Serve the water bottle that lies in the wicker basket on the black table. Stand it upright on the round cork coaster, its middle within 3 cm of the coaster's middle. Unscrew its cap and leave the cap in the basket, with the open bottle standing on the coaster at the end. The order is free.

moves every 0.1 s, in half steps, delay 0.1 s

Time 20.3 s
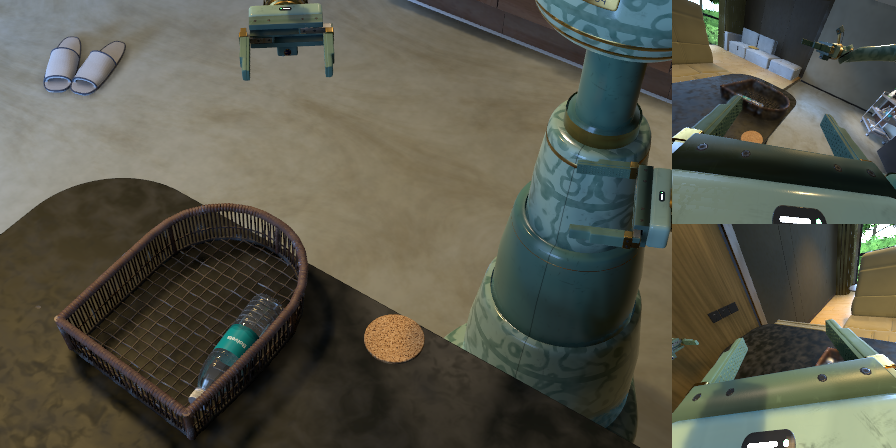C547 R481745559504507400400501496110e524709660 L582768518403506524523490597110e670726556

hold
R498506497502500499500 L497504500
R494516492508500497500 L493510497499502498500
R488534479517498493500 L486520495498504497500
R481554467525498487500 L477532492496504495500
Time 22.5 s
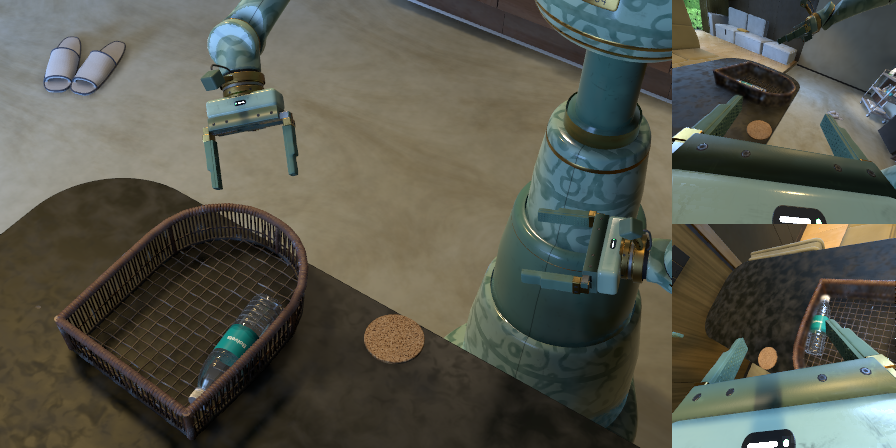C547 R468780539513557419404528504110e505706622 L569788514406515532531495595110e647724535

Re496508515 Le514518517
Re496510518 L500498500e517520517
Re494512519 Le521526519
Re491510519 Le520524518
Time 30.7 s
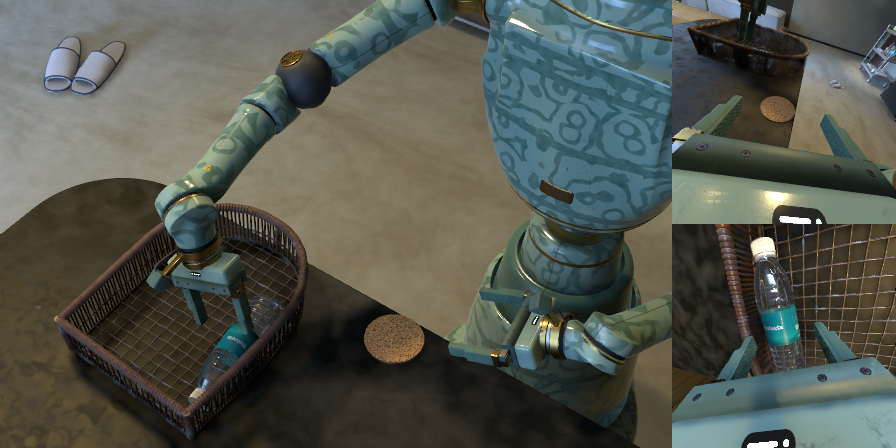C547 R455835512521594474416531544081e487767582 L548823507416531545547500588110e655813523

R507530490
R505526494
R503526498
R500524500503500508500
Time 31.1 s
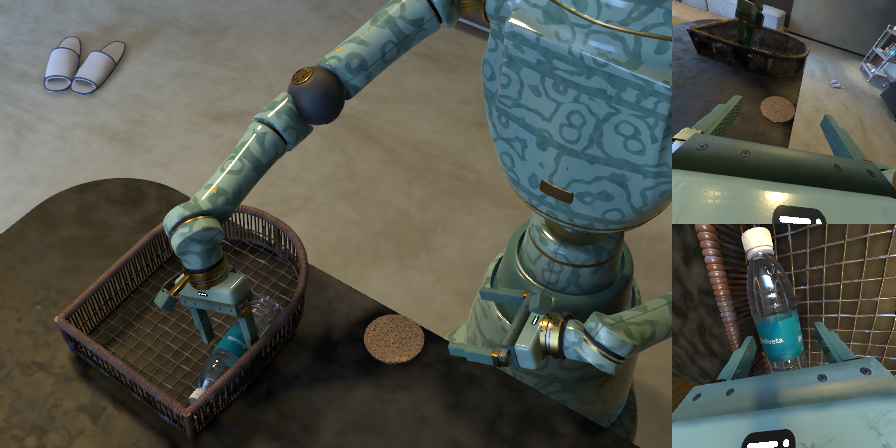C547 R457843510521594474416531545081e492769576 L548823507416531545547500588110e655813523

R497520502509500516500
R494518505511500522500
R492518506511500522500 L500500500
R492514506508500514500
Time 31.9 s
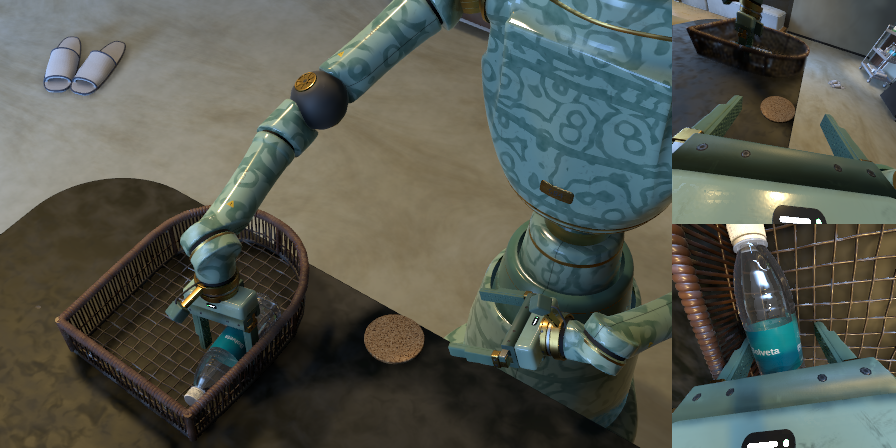C547 R455849511507598481413515546081e492772576 L548823507416531545547500588110e655813523

hold
hold
hold
R500500500500500500496
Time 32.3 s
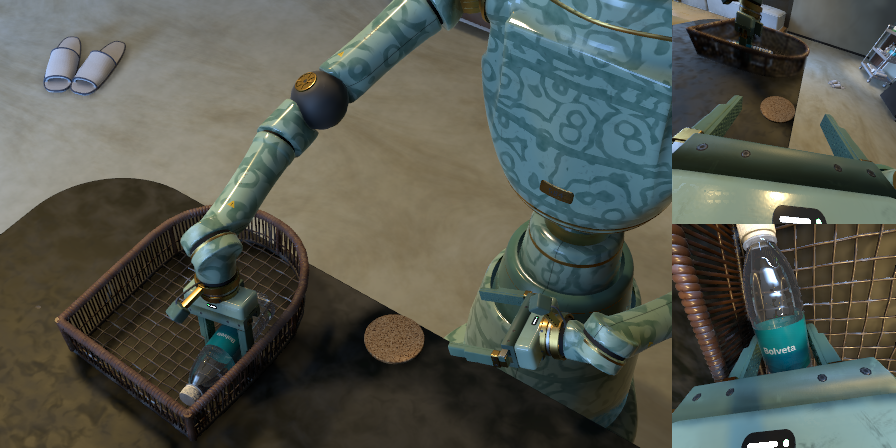C547 R455849511506598481413514547059e492771576 L548823507416531545547500588110e655813523

hold
hold
R498490501500500500505
R500476503
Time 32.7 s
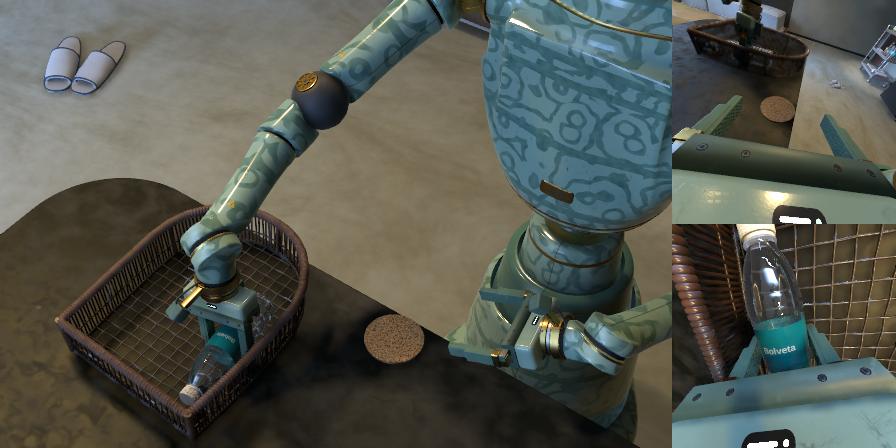C547 R455849511506598481413514547059e493771576 L548823507416531545547500588110e655813523

R499452506
R500430507
R500412507497500500500
R503404508494498499500
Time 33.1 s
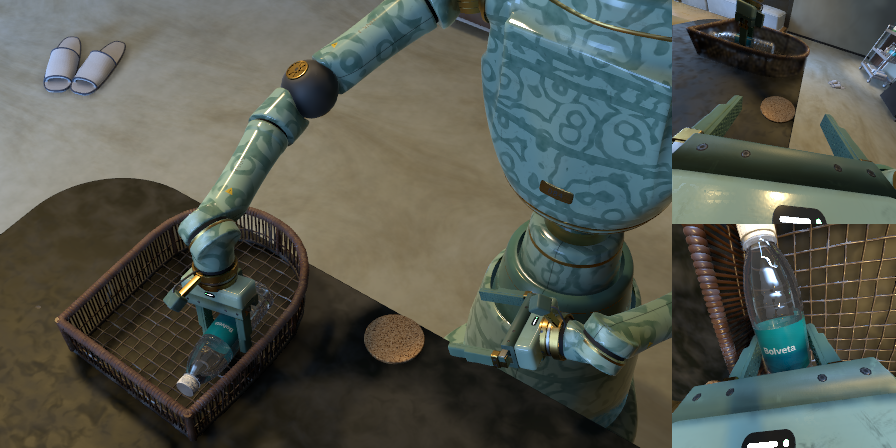C547 R455841511506598481413514547059e488769582 L548823507416531545547500588110e655813523

R513408508490498500500
R526422506484498499500
R542438500474498499500
R553448499464496499500
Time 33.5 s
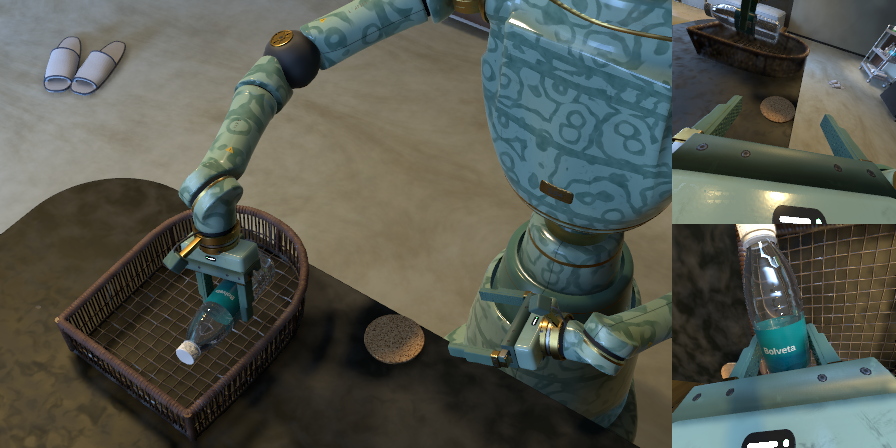C547 R458823513506597475412517545059e481763593 L548823507416531545547500588110e655813523

R564452500457494502500e495528592
R570452501454492504500
R576454499449490507500
R580456499445490510500
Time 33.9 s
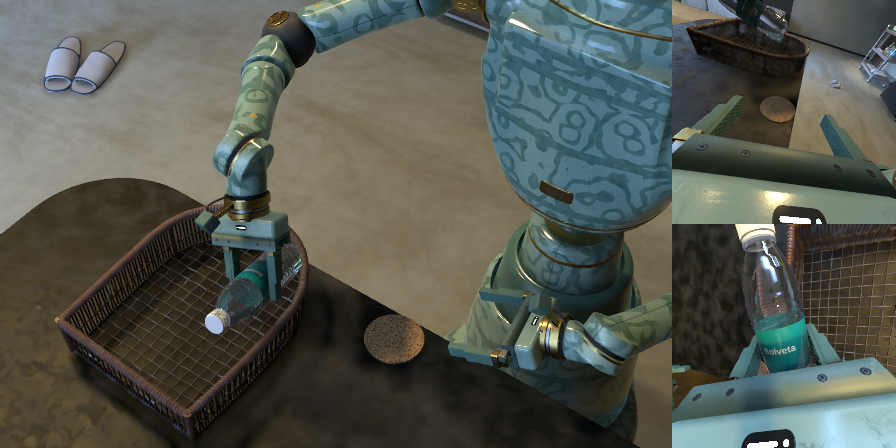C547 R470814512506586449410527535059e480768612 L548823507416531545547500588110e655813522

R586464502445488513500
R587472504444484515500
R588486506443482517500
R588496506443480517500
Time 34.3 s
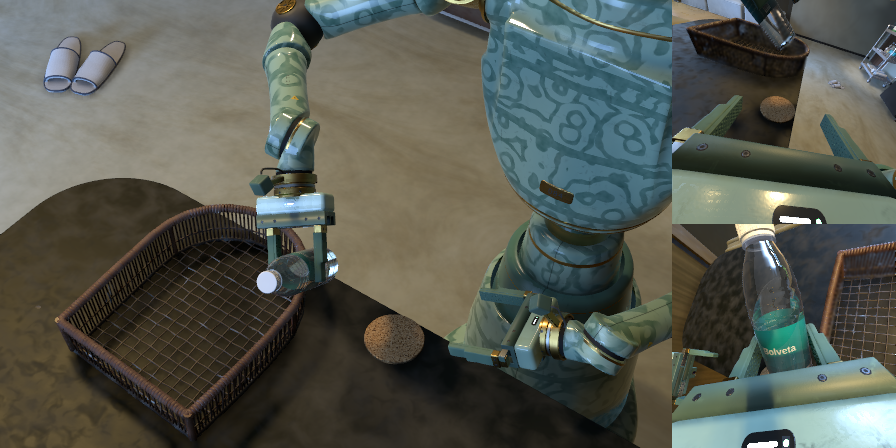C547 R486807512504560420405528516059e483773628 L548823507416531545547500588110e655813522

R587508508444478515500
R588518513447478516500
R587526514447480516500
R584532514448480513500
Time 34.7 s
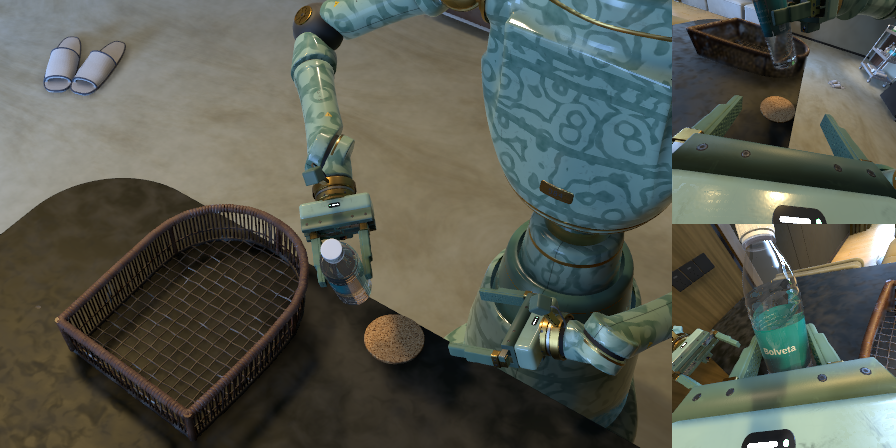C547 R504808514512525404402518492059e493783638 L548823507416531545547500588110e655813522

R577534514451482511500
R564528513460484509500
R547520511470488507500
R529510506481494504500
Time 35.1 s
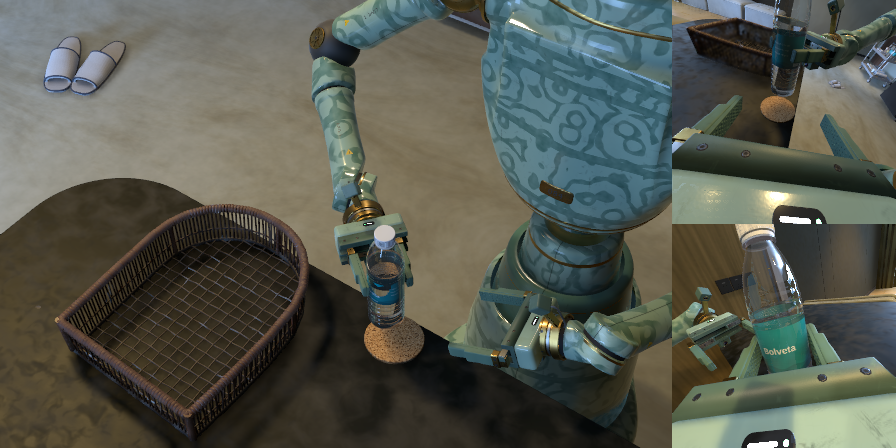C547 R520816517523494403403504476059e499791637 L548823507416531545547500588110e655813522

R514504502
hold
hold
hold
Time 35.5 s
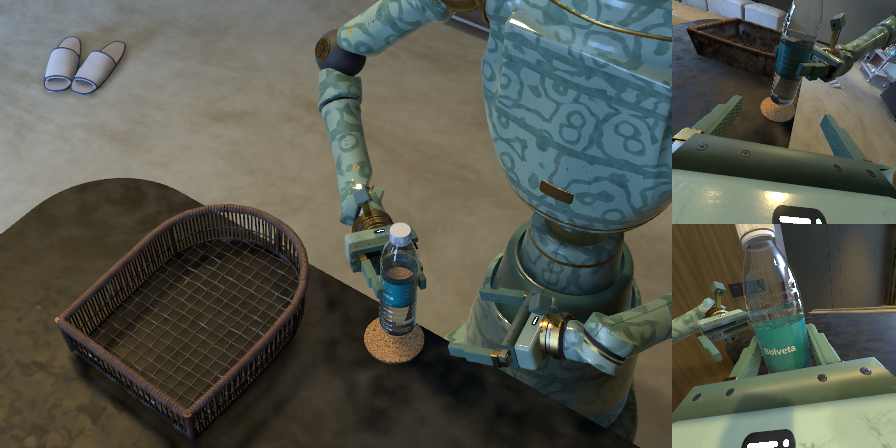C547 R524817518526486404404501474059e501794635 L548823507416531545547500588110e655813522

R502508499
R502520499
R503528498
R500532497500498500500
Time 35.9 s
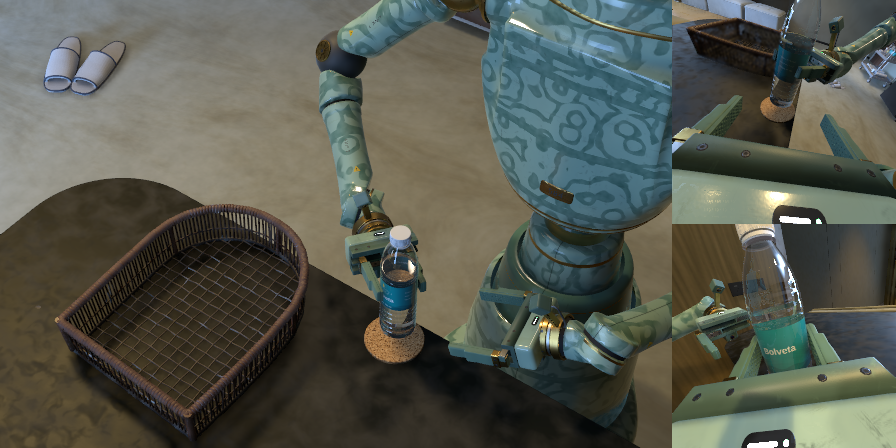C547 R524820517526486404404501474059e501795634 L548823507416531545547500588110e655813523

R502528499
R500522500
R500514500
R500510500
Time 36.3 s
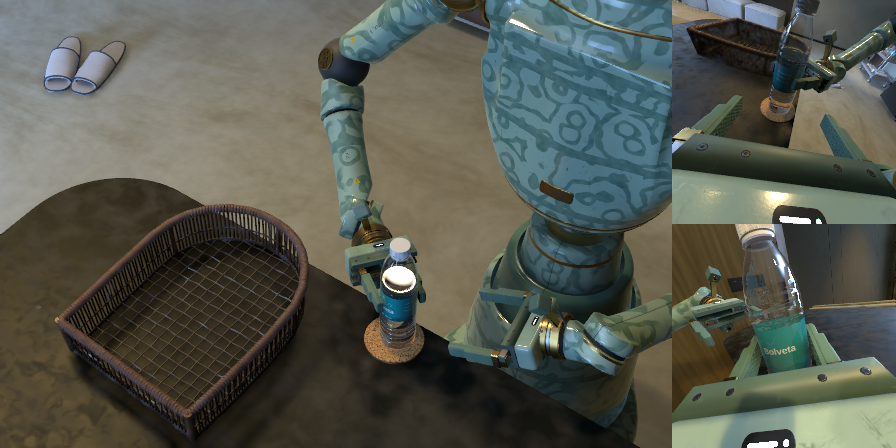C547 R524826517527486405404501473059e503797631 L548823507416531545547500588110e655813522

hold
hold
R500508503
hold
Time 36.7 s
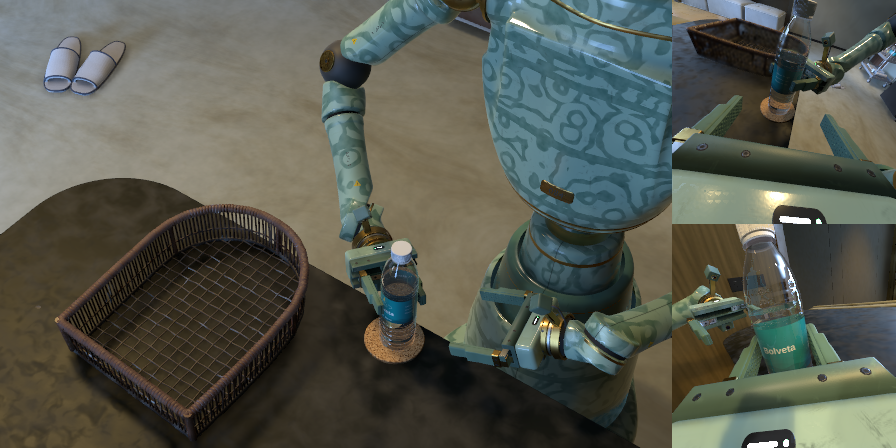C547 R524826517527485405404500473059e503797631 L548823507416531545547500588110e655813523

hold
R500504503
R498500504502500499540
R498500504502500499540
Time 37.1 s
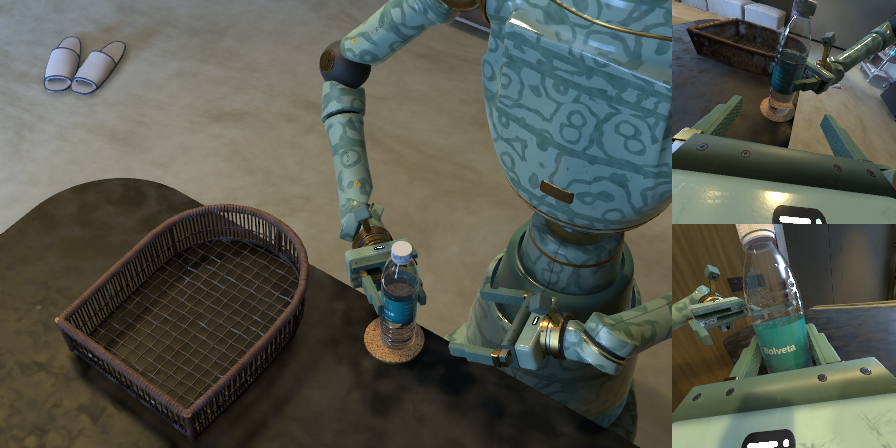C547 R524826517527486405404500473059e503797631 L548823507416531545547500588110e655813523

R500498503500502500526
hold
R500498500502500499500
R500494500506500501500 L497500502
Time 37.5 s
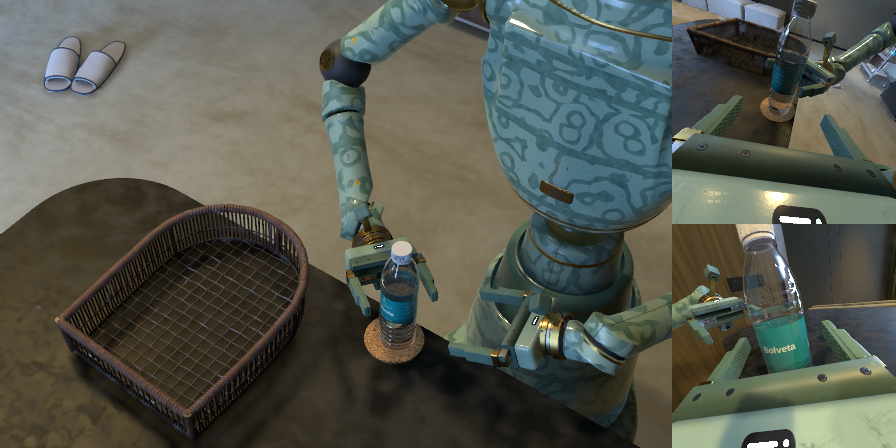C547 R524826517526486405404500473100e503797631 L548823507416531545547500588110e655813522

R500486503512500503503e478476511 L489502505
R499474506525500507500 L477506512
R496462508538500512500 L466508517
R497456510549500514500 L456510524
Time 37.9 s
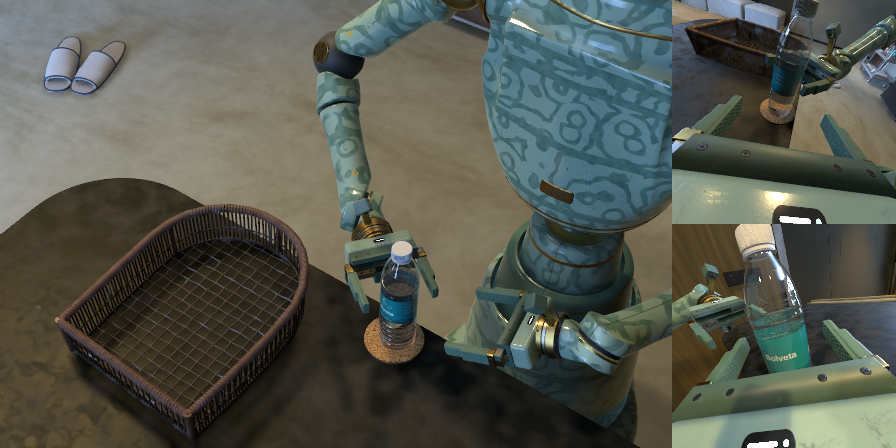C547 R524823517526495404404501474103e499792634 L546824508416531545547500588110e653814523

R500454510555498515500 L453510527
R502458506556498516500 L453512524
R501466504556498516500 L458510520e463502517
R500472500558500515500 L471508514
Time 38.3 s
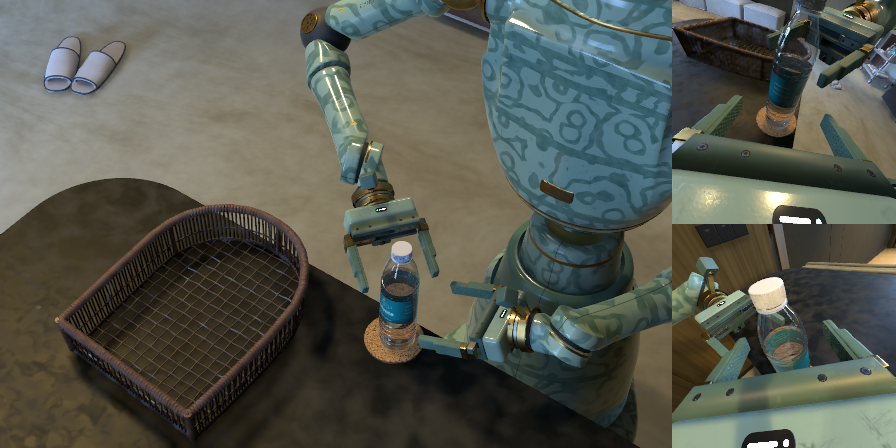C547 R524814519526534409404500473103e494785638 L536826513416531545547500588110e645814525

R500474500558500515500 L484504509
R501474502559500517500 L494502505
R501474504559500517500
R500472503559500517500
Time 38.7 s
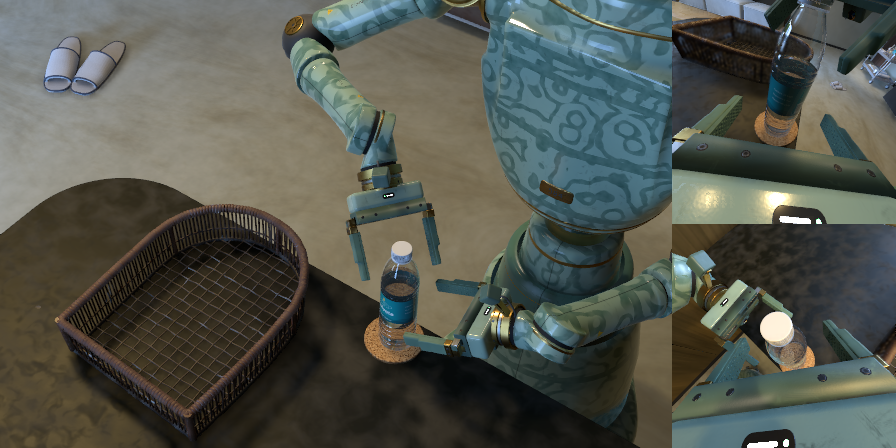C547 R524808519520569430404500473103e486779624 L532827515416531545547500588110e641814527

R500472503558500515500
R499470506561500516500
R500468507559500517500
R499468506552500514500
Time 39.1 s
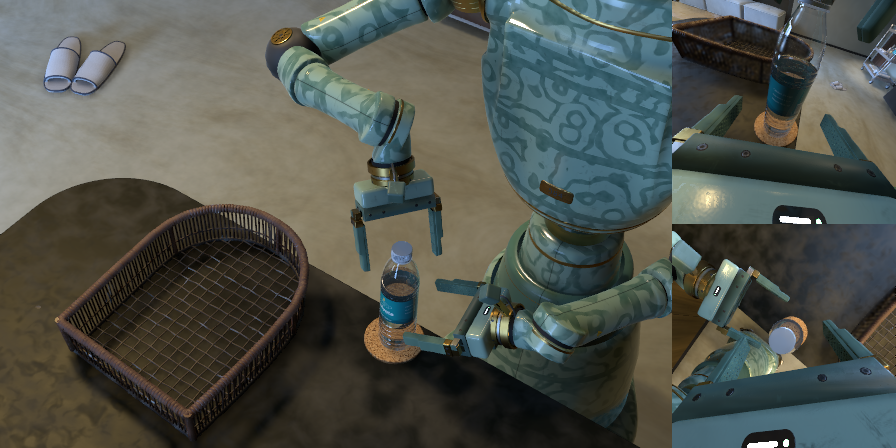C547 R523802519511593464404500473103e481768599 L532827515416531545547500588110e641814527

R499470506545502512500
R499478506534502510500
R500486503522500506500
R501492502
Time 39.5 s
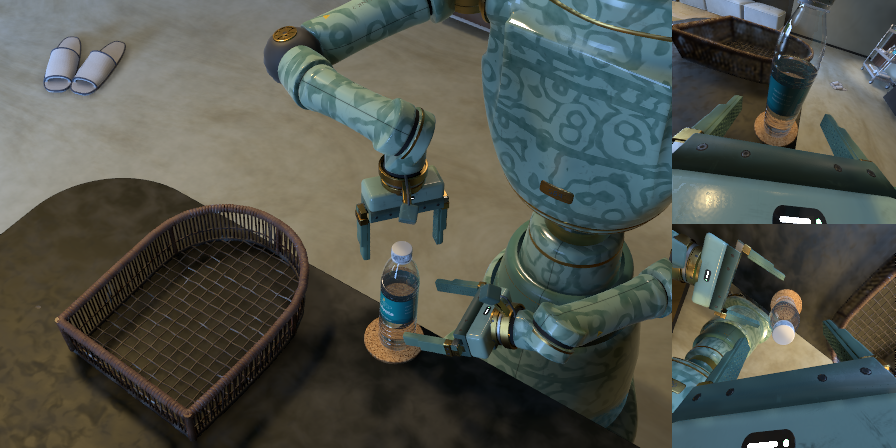C547 R523796520502600495404500473103e483754582 L532827515416531545547500588110e641814527

R501496502503500500500
hold
R500500500
R500500500500504500460 L498500501
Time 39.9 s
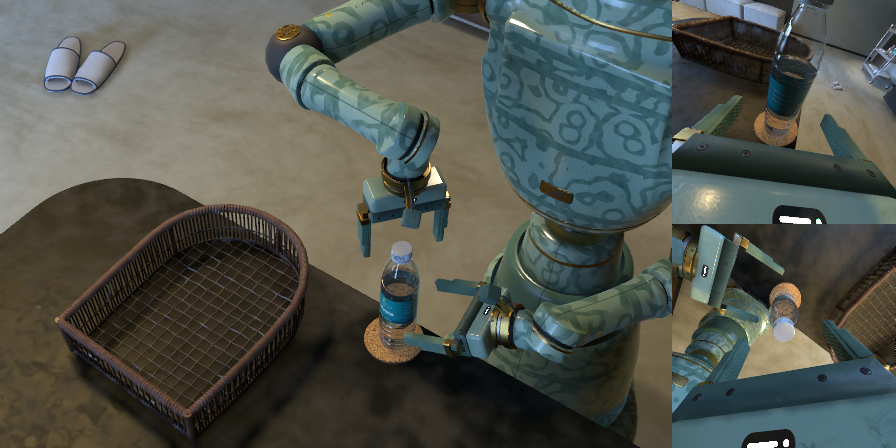C547 R523795521501600500404501473103e483752580 L532827515416531545547500588110e641814527

R500500500500524500460 L491502504
R500500500500548500475 L481504511500500500487
R501500502500570500500e502506499 L467510519
R501500502500588500500 L456514524498500501481
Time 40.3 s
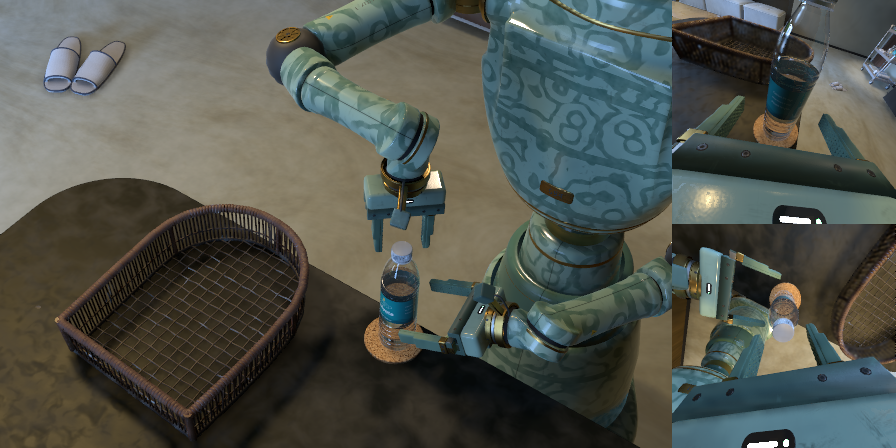C547 R523795520501600500400501496060e484753580 L529828517416531545547500588097e639814528

R500500500500596500500e500500500 L453514524
R501500502500596500500e500494500 L461514521500500500494
R501498502501598502500 L474510516
R503500500501598502500e502502499 L485506511500498500476
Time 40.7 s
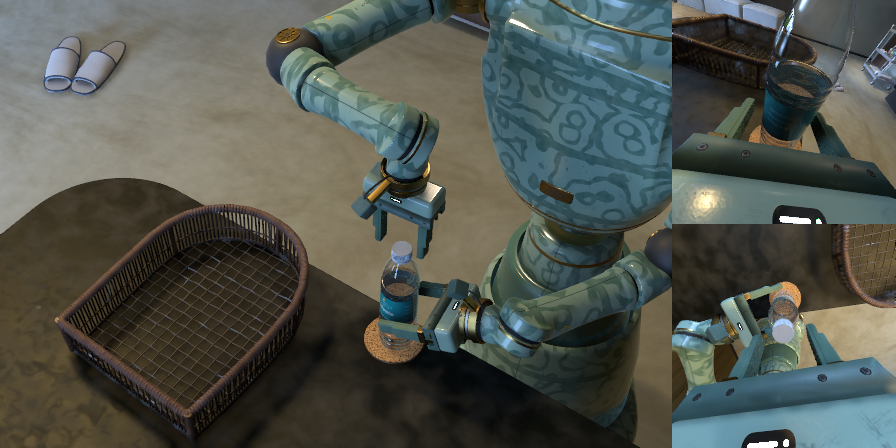C547 R523795520501600500420501560060e484754580 L520831521416531545547500588080e631813530

R502500499500598500500e499498498 L492502506
R500498500500596500500e498498501
R498500501500582500500e498498501
R500498500500564500500 L500502500500500500495
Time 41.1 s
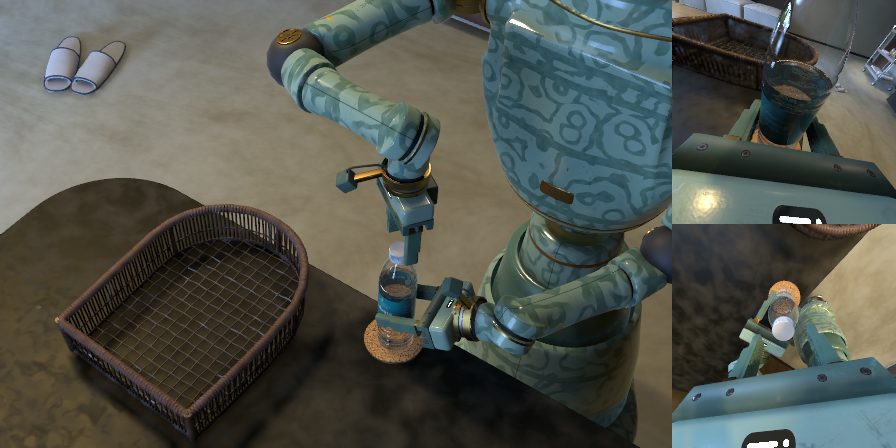C547 R523796520501600500477500597060e484754580 L519832522416531544546500589059e630813531

R501498502500536500500
hold
R500500500
hold
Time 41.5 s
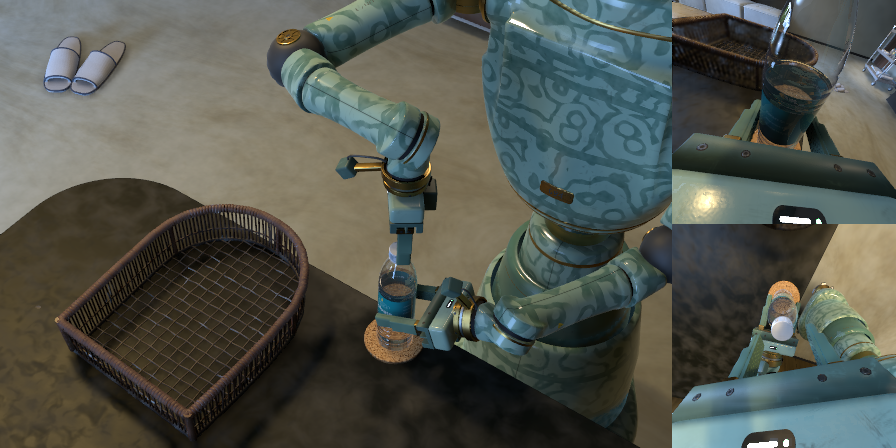C547 R523795520501600500499500600060e484754580 L518832522416531544546500589059e630813531

R500500500500500500495
R497500500
R496502501500500500494
R496512501
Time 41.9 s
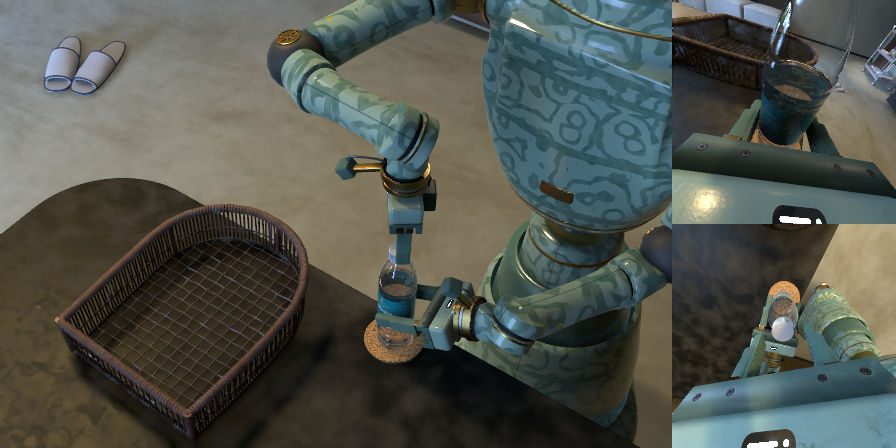C547 R523796520501600500499500600049e484754580 L518832522416531544546500589059e630813531

R496520501500498500497
R497518500
R500514500
hold
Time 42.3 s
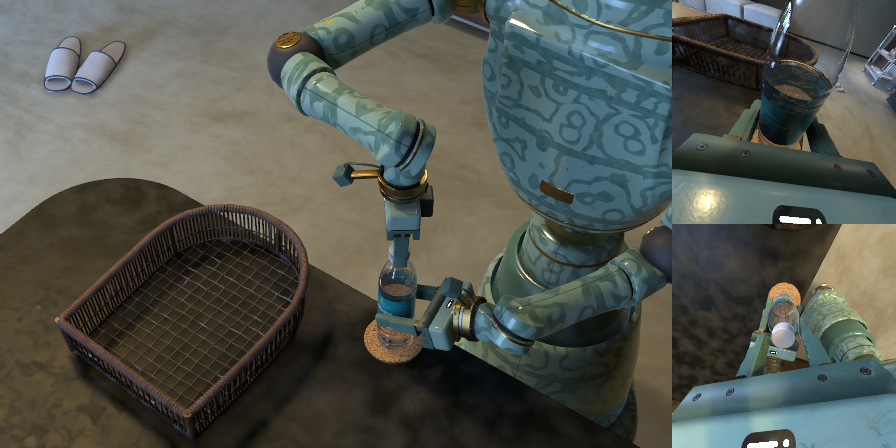C547 R522799520501600500498500600046e484756580 L518832522416531544546500589059e630813531

hold
hold
R500500500500500500460
R498500501500500500460
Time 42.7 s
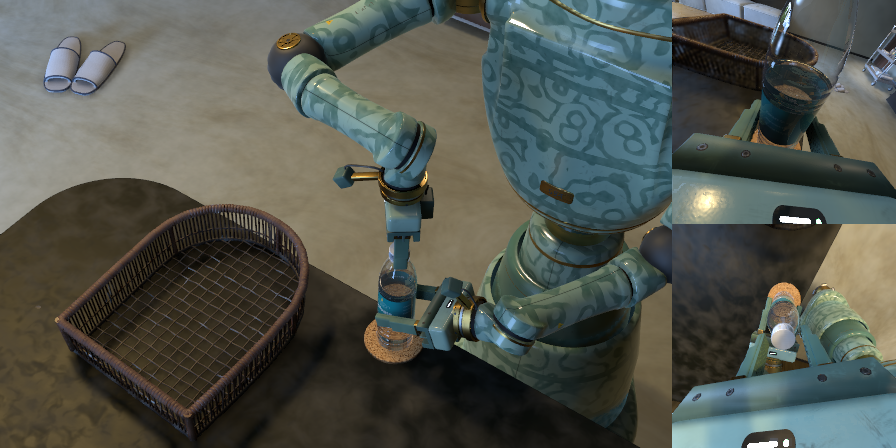C547 R522800520501600500498500600046e484757581 L518832522416531544546500589059e630813531

R500500500500500500466
hold
hold
hold
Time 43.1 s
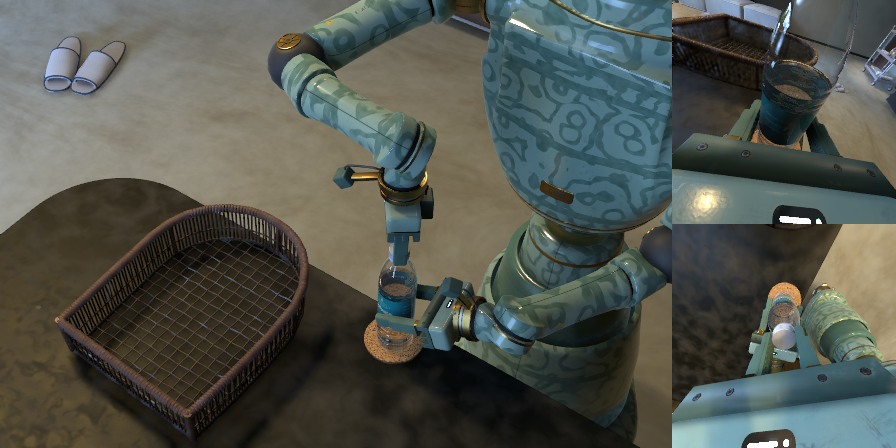C547 R522800520501600500498500600030e484757581 L518832522416531544546500589059e630813531

R500500503500486500500
R500500503500466500500
R501500502500434500500
R500498500500404500500
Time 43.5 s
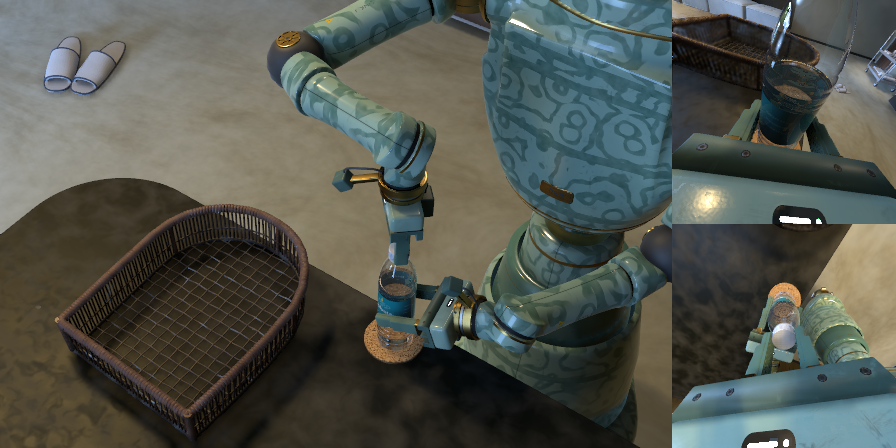C547 R522800520501600500484501599030e484756581 L518832522415531543545500589059e630813532

R498498501500390500500
R500498503500390500500
R500498503500394500500
R501500502500394500500
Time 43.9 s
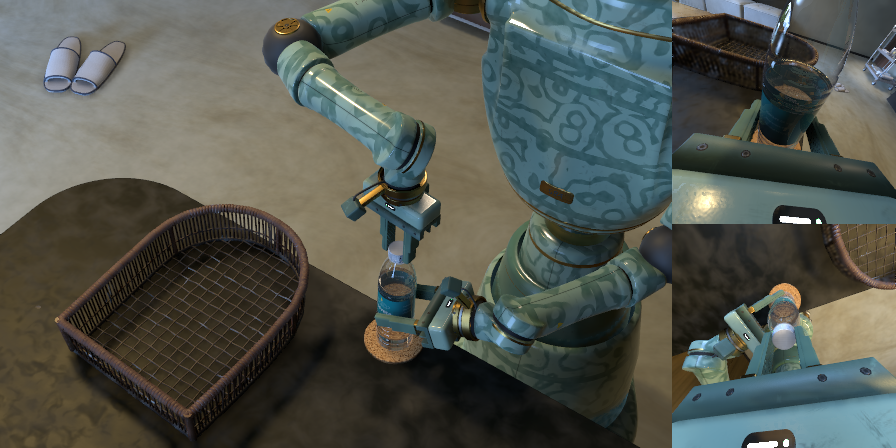C547 R522800520501600500421501561030e482750581 L518832522416531544546500589059e630813531

R501500502500394500500
R500498503500394500500
R500498503500396500500
R500500503502394499500
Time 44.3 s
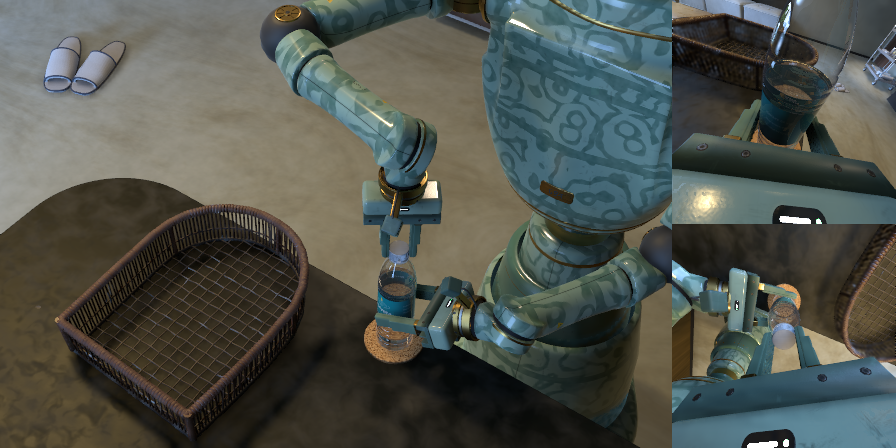C547 R522799520500600499401500489030e482744580 L518832522416531544546500589059e630813531

R500500500502394499500 L502502499500500500500
R500500500500396500500
R500500503500394500500
R500500503500394500500
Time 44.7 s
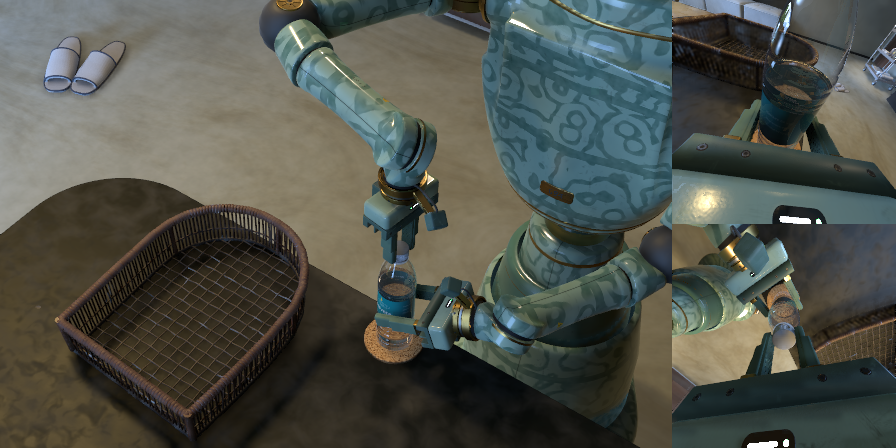C547 R522799520500600499435500424030e482738580 L518832522416531544546500589059e629813531

R498500501502394499500
R500500500503394500500
R500500500501394502500e504484495
R500500503500394500500
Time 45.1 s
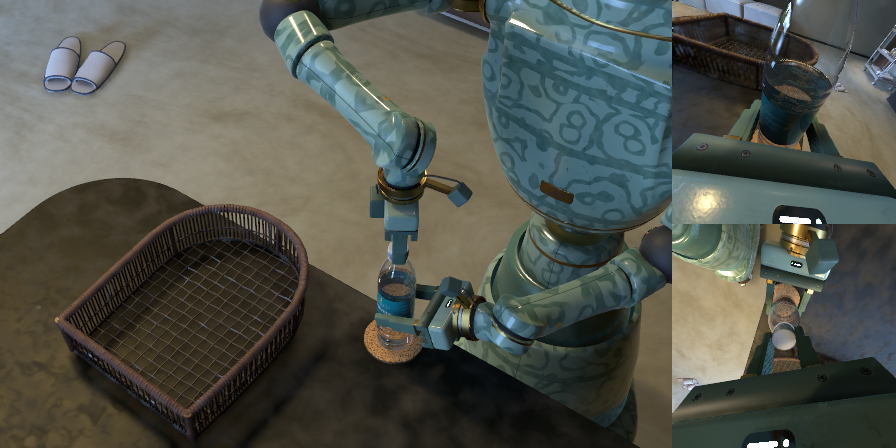C547 R523799520501600500506500400030e482733580 L518832522416531544546500589059e629813531

R500498503502394499500
R498498501501394502500
R500500500501396502500
R498498501501398502500
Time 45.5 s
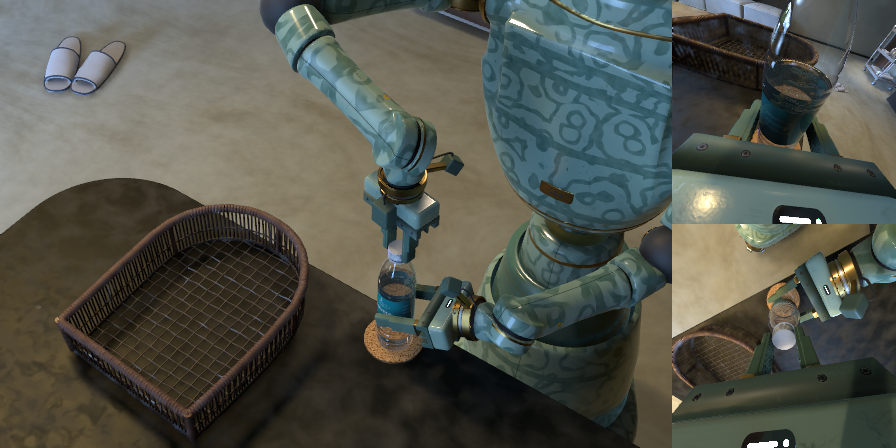C547 R523799520501600499573499432030e483730580 L518832522416531544546500589059e629813531

R498498501500414500500
R498500501501434502516
R500500500501462502500
hold
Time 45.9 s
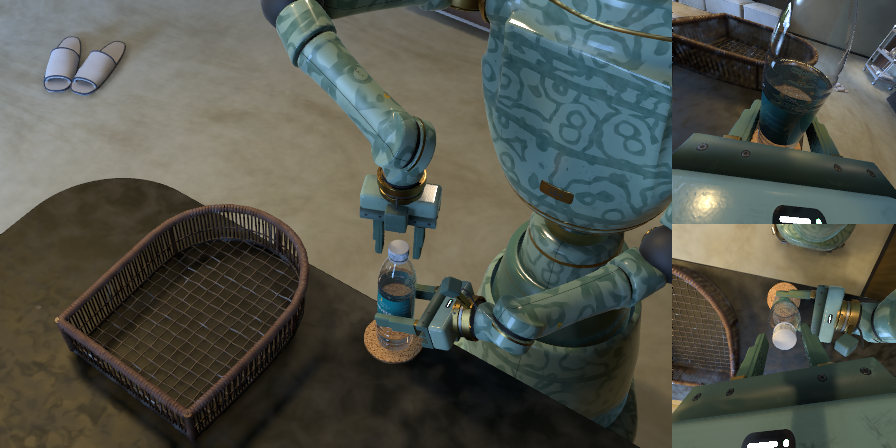C547 R522799520501600500598499481046e483727579 L518832522416531544546500589059e629813531

R500498500
R498498501500504500500
R501498502500524500500
R501500502500548500500
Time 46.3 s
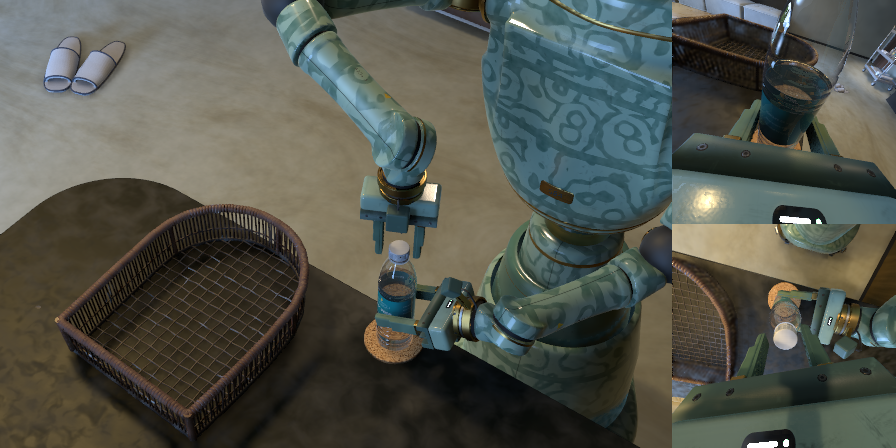C547 R522799520501600500597499478046e483727579 L518832522416531544546500589059e629813531

R500500500500576500500
R500500500500598500500
R500500500500608500500
R500500500500610500500
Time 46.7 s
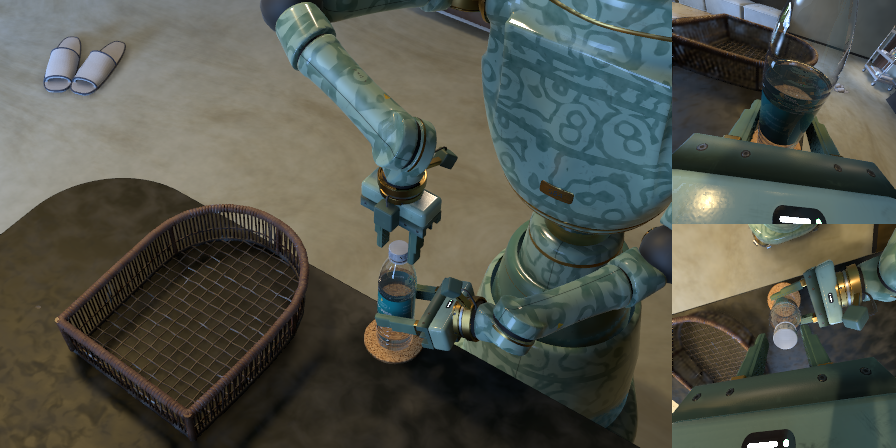C547 R522799520501600500565500424046e483730579 L518832522416531544546500589059e630813531

R501500502500610500500
R501498502500608500500e497526502
R501500502500608500500
R500500500500610500500
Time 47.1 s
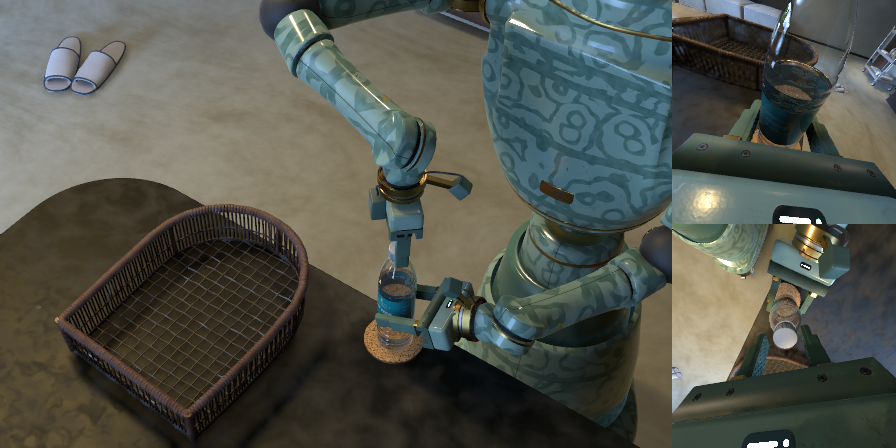C547 R522799521501600500501500400046e482733580 L518832522416531544546500589059e630813531

R502500499501610502500
R502498499501610502500
R502500499500610500500
R500500500498610501500
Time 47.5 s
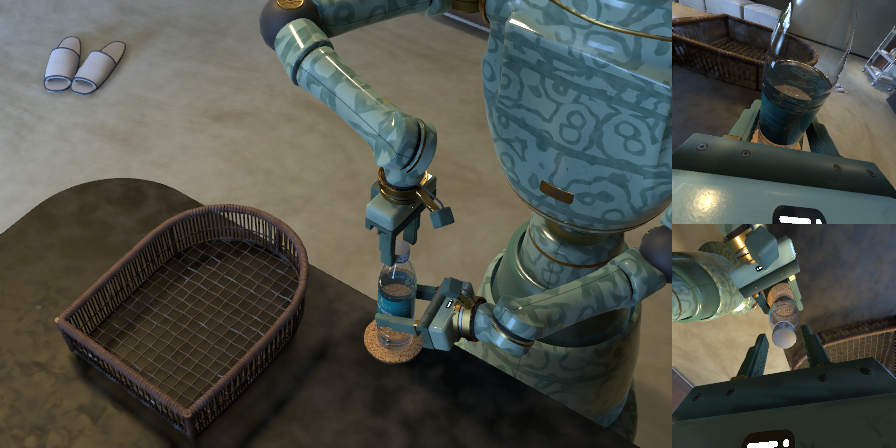C547 R522799520501600500430501429046e482737580 L518832522416531544546500589059e630813531

R501500502498608501500
R501498502500608500500
R501500502500610500500
R500500500501608502500e503532500
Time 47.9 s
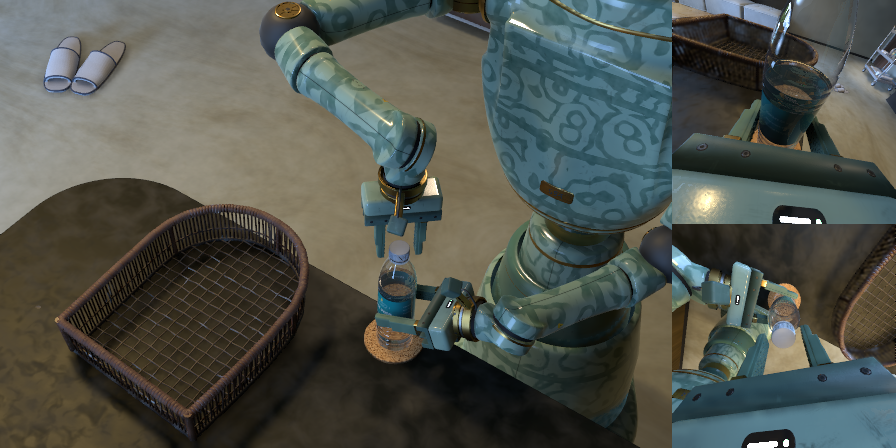C547 R522799520501600500400501500046e482742580 L518832522416531544546500589059e629813531

R500500500500610500500
R500500500500610500500
R500500500500608500500
R503500500501604502500
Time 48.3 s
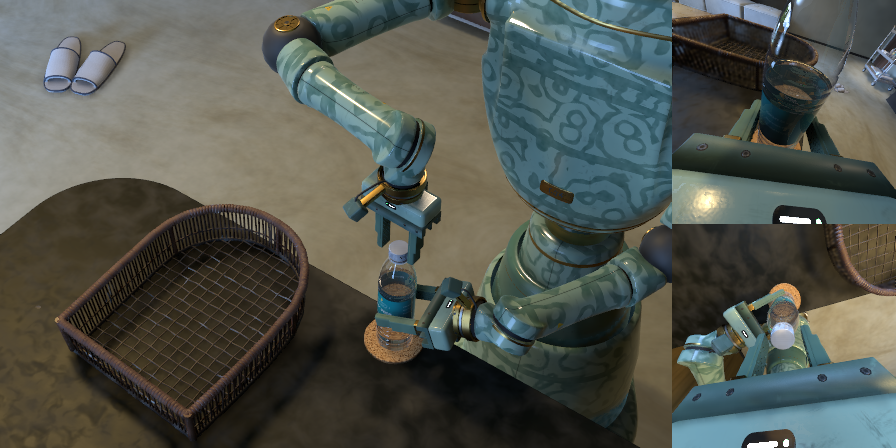C547 R522799520501600500437501577046e482750581 L518832522416531544546500589059e629812531

R501500502501588502500
R500498500500566500500
R500498500500536500500
R500500500500514500500
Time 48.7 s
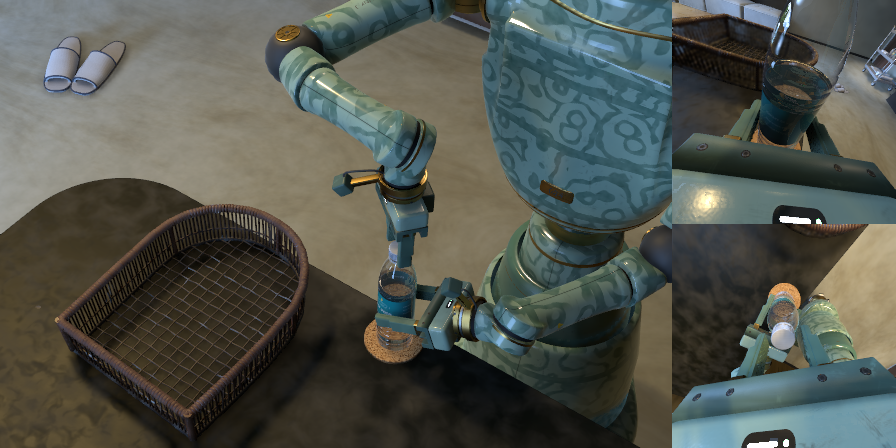C547 R522799520501600500480500598046e483753581 L518832522416531544546500589059e629812531

R500500500500502500500
hold
R501500502500498500460
R501500502500500500460
